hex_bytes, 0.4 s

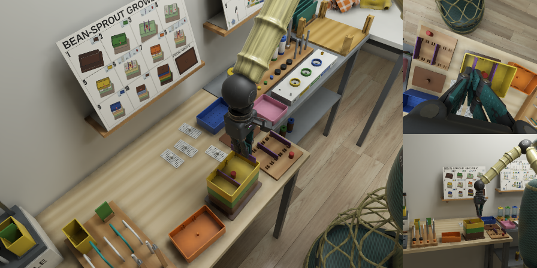R 60 766 563, 5 100 -4, -66 1 -75, 3. Base. Camera 1767, -6 77 63, 100 8 0

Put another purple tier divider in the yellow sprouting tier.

7ED91289A8028227D1FFF800800800
